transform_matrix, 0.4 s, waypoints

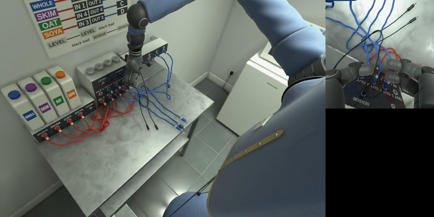R 757 -167 194, 5 2 -100, -33 94 0, 23, tips 0 -24 158, 15 22 160, -15 22 160. Base. Camera 244 391 898, 31 -55 -77, -80 -59 10
matrix: -0.944 -0.328 0.045 0.757 -0.327 0.945 0.017 -0.167 -0.049 0.002 -0.999 0.194; gripper: 0.023; thumb: 0.000 -0.024 0.158; index: 0.015 0.022 0.160; middle: -0.015 0.022 0.160
base: 0.000 0.000 0.000

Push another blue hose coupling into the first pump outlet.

matrix: -0.559 -0.829 0.021 0.691 -0.829 0.559 0.026 -0.172 -0.033 -0.003 -0.999 0.176
